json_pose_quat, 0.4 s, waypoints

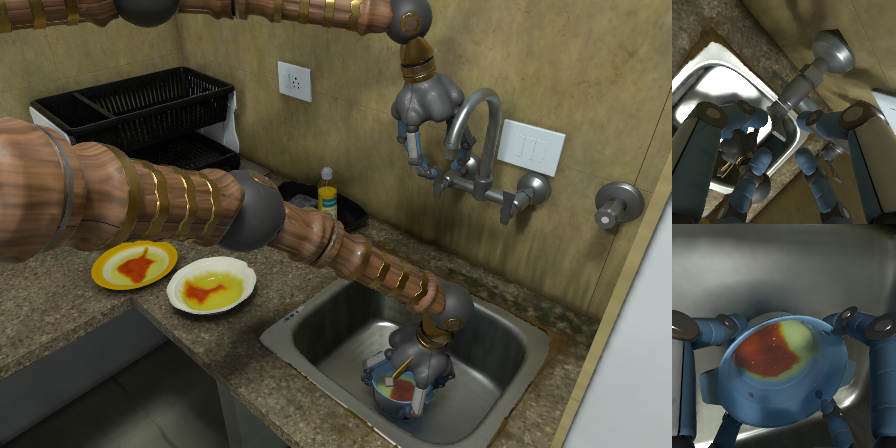R 730 -225 726, 0 29 -96, 71 68 21, 117, tips 0 -67 178, 66 1 179, -1 70 179, -67 0 179. L 915 -150 1156, 24 -20 -95, 97 5 23, 48, tips 0 33 179, 38 0 179, 0 -34 179, -33 0 179. Camera 125 -584 1589, 62 56 -55, 67 -74 0
{"right": {"position": [0.730, -0.225, 0.726], "rotation": [0.055, -0.378, -0.914, -0.136], "gripper": 0.117, "thumb": [0.000, -0.067, 0.178], "index": [0.066, 0.001, 0.179], "middle": [-0.001, 0.070, 0.179], "ring": [-0.067, 0.000, 0.179]}, "left": {"position": [0.915, -0.150, 1.156], "rotation": [0.158, 0.688, 0.708, 0.012], "gripper": 0.048, "thumb": [0.000, 0.033, 0.179], "index": [0.038, 0.000, 0.179], "middle": [0.000, -0.034, 0.179], "ring": [-0.033, 0.000, 0.179]}}

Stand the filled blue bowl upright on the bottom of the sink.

{"right": {"position": [0.730, -0.225, 0.708], "rotation": [0.054, -0.378, -0.914, -0.136], "gripper": 0.101, "thumb": [0.000, -0.054, 0.176], "index": [0.043, 0.000, 0.175], "middle": [0.000, 0.044, 0.175], "ring": [-0.044, 0.000, 0.175]}, "left": {"position": [0.896, -0.108, 1.226], "rotation": [0.157, 0.688, 0.708, 0.010], "index": [0.034, 0.000, 0.179], "middle": [0.000, -0.035, 0.179], "ring": [-0.034, 0.000, 0.179]}}
